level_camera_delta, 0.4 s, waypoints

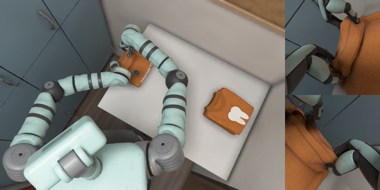R -61 1120 501, 41 91 -9, -81 41 42, 6, tips 13 29 103, 17 48 104, 4 49 104. L -129 1128 397, 0 100 0, 50 0 -87, 34, tips 13 -16 104, 18 -63 105, 3 -63 105. Base. Camera 1146, 0 97 23, 100 0 0

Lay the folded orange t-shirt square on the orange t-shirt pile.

R502497499505498514494t501511497i500492497m500497499 L500501500500500500501t500500501i500500500m500501500 B500500500
